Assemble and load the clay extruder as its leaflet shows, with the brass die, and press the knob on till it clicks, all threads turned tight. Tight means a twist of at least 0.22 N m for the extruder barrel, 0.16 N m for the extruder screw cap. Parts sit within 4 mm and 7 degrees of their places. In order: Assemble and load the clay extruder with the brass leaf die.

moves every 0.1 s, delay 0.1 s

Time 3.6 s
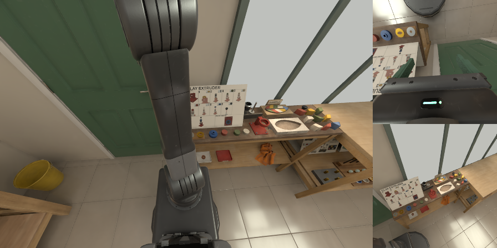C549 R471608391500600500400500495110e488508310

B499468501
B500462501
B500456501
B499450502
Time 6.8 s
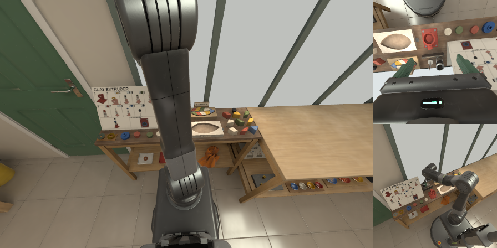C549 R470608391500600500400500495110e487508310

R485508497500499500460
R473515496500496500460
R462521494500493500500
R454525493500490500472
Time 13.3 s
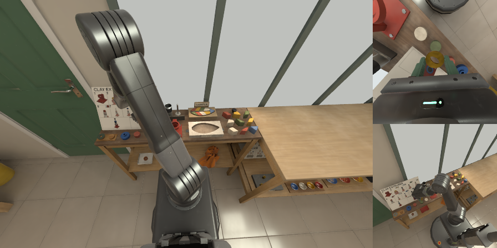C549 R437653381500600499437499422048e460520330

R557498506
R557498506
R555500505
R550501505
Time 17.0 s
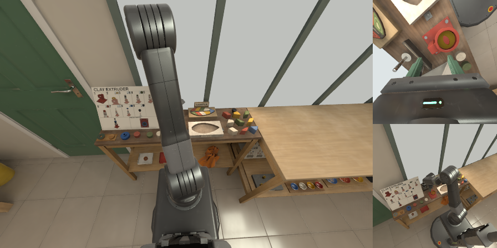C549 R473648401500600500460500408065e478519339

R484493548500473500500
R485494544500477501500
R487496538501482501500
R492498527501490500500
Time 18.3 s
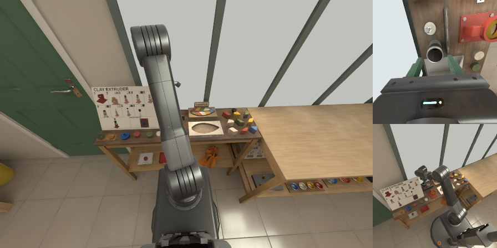C549 R464647428500600500503500400065e472532356

R501522499
R501520499
R501516499
R501509499
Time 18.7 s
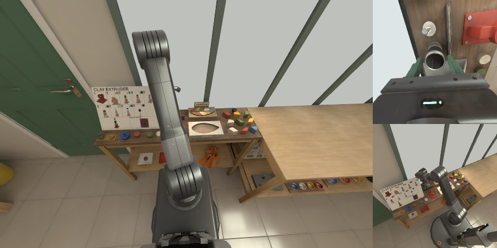C549 R464655428500600500503500400065e471535359

hold
R500499499
R500499499500500500471
hold
hold
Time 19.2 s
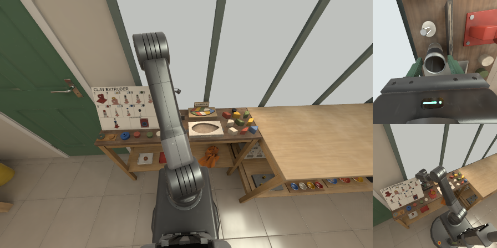C549 R464658428500600500503500400065e471536360

hold
hold
hold
hold
hold
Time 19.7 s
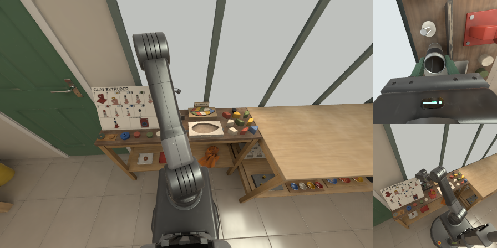C549 R464658428500600500503500400050e470536360

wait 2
R501492498500496500500
R502482496500491500500
R504468490500481500500
R506458483500471500500
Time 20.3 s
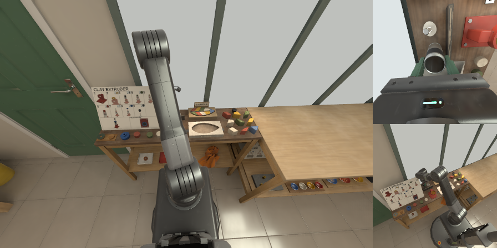C549 R464653427500600500513500401050e471534358

R508455476500463500500
R510458470500458500500
R512464465500455500500
R513470461499455500500
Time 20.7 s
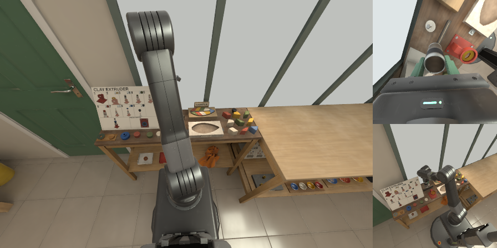C549 R468635416500600501565501424050e476522344

R515478457499455500500
R516486453500456500500
R516499453500460500500
R514510457500466500500
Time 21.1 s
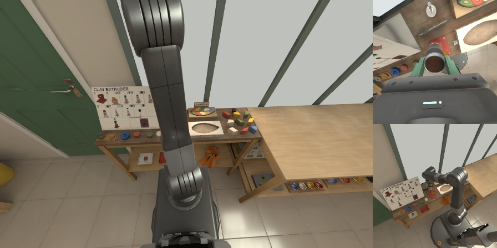C549 R475627395500600501599501489050e484511322

R510515470499476500500
R506513483500487500500
R502507493500495500500
R501501498500498500500
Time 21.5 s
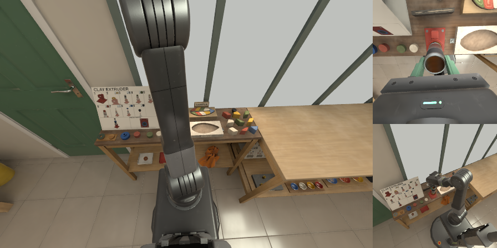C549 R478633386499600500599501513050e485510319

hold
hold
R500503499
R500507499
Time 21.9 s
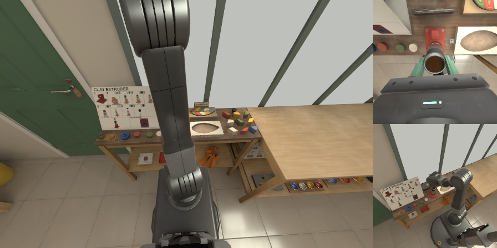C549 R478633386499600500599501513050e485510319

R500507499
R500505499
R500503499
R500502500
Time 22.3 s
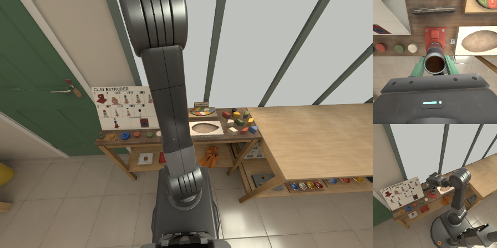C549 R478636386500600500599500513050e484511322

R500501500
hold
hold
R500501500500515500500
R500501500500531500500
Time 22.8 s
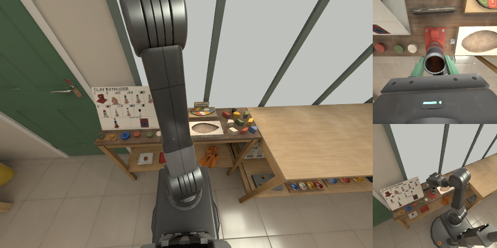C549 R478636386500600500599500510050e484511322

R500501500500545500500
R500501500500554500500
R500501500500558500500
R500501500500559500500
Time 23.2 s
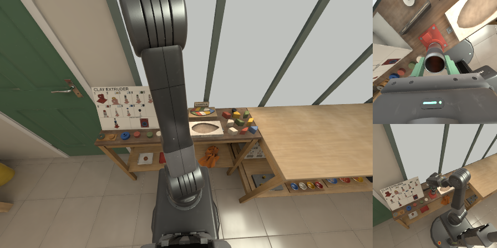C549 R478636386500600500576500434050e484511322

R500501500500559500500
R500501500500559500500
R500501500500559500500
R500501500500560501500
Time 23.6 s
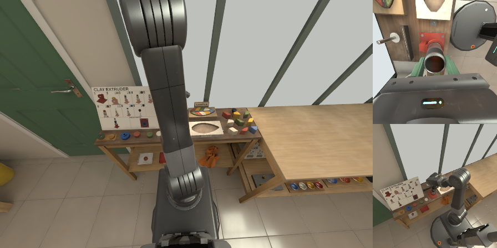C549 R478636386500600500497500400050e484511322

R500501500500560501500
R500501499500559500500
R501501499500559500500
R501500499500559501500
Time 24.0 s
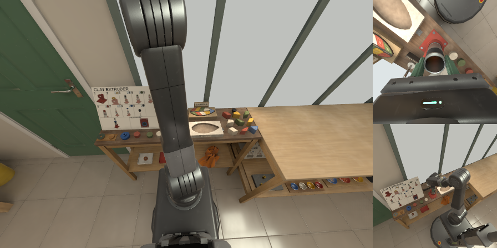C549 R478637386500600500420500440050e484511322

R500500499500559501500
R500500499500559501500
R500500499500559501500
R500500499500559501500
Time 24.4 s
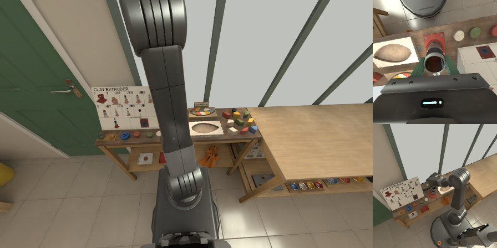C549 R478637386500600500403500525050e484511322

R500500499500558501500
R500500499500558501500
R500500499500559501500
R500500499500559501500
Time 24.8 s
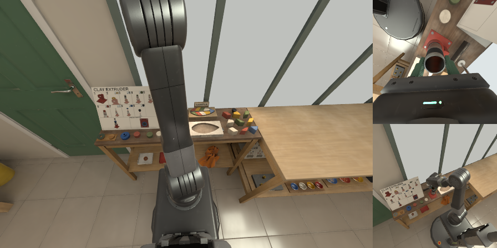C549 R478637386500600500448500585050e484511322

R499500499500559501500
R499500499500559500500
R499500499500558500500
R499500499500556500500
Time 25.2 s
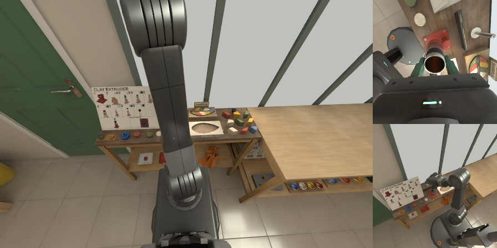C549 R478637386500600500544500590050e484511322

R499500499500549500500
R499500499500538500500
R499500499500521500500
hold
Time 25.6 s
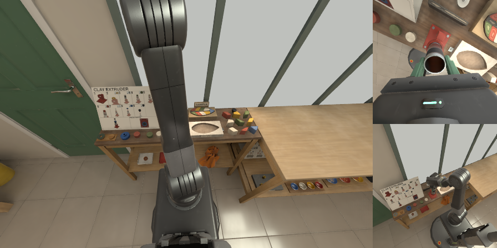C549 R478637386500600500585500552050e484511322

hold
R500499499500500500500
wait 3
R500500499500500500510
hold
hold
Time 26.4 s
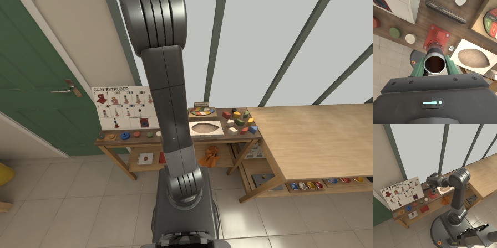C549 R478637386500600500586500551051e484511322

hold
R500499500500498500500
R500499500500488500500
R500500500500474500500
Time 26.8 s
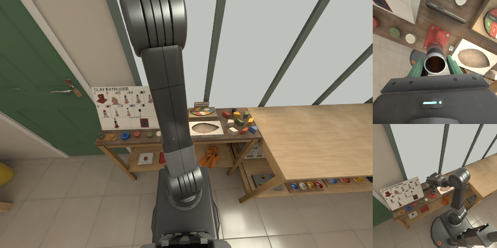C549 R478637386500600500584500554060e484511322

R500501500501459500500
R500500500501447500500
R500499499500442500500
R500499499500442500500
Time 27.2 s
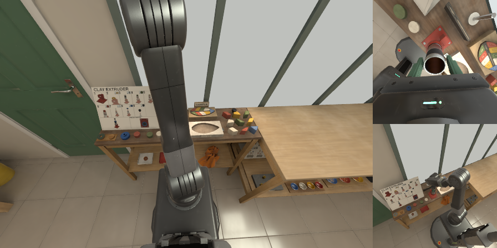C549 R478637386500600500543500591060e484511322

R500500499500442500500
R501500499500441500500
R501500499500441500500
R500499499500442500500
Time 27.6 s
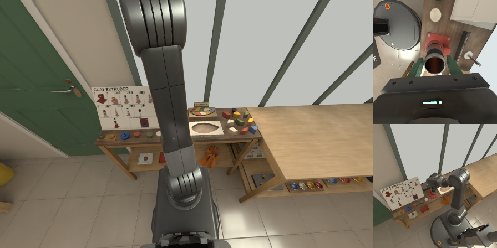C549 R478637386500600500447500585060e484511322

R500499500500442500500
R500500500500441500500
R501500499500441500500
R501499499500442500500
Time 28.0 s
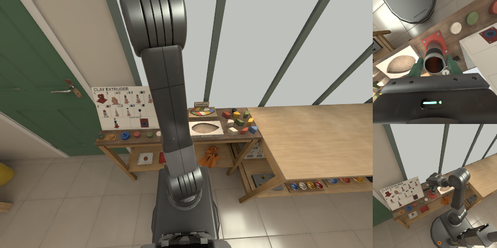C549 R478637386500600500403500523060e484511323

R500499499500442500500
R500500500501441500500
R500500500501441500500
R501500499500442500500
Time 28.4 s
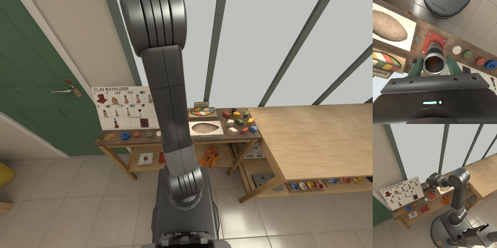C549 R478637386499600500421500439060e484511323

R500499499500442500500
R500499499500441500500
R500499499501441500500
R501500499501442500500
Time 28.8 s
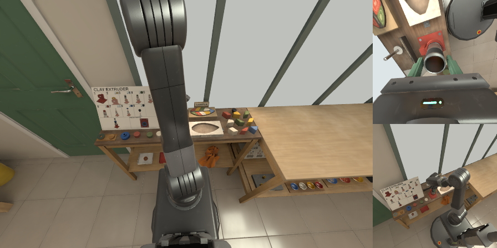C549 R478637386500600499509500400060e484511322

R501500499500442500500
R500500500500441500500
R500500500501441500500
R500499499501442500500
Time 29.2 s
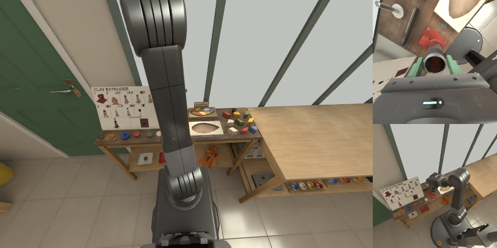C549 R478637386500600499576500435060e484511323

R500499499500450500500
R500499499500460500476
R501500500500476500500
R501500499500491500500
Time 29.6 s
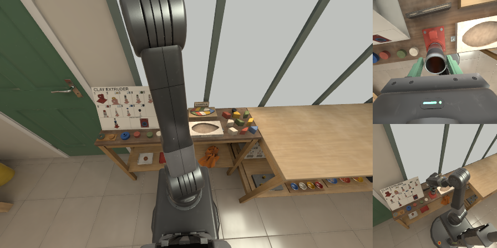C549 R478637386500600500600500505060e484511322

hold
hold
hold
R500499499500501500500
R500500499500512500500
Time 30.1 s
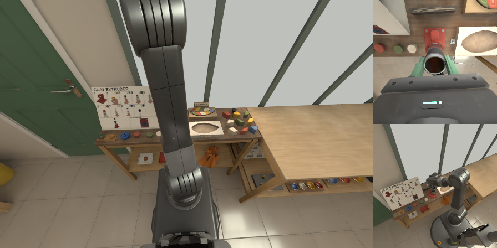C549 R478637386500600500599500513050e484511322

R500500499500527500500
R500500499500542500500
R500500499500552500500
R500500499500557500500
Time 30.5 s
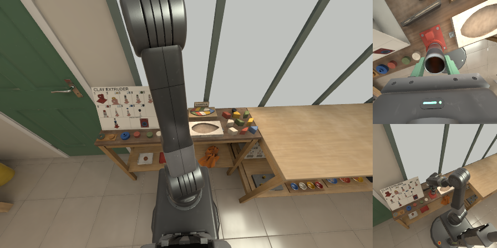C549 R478637386500600500594500466050e484511323

R499500499500558500500
R499500499500559500500
R499500499500559500500
R499500499500558500500
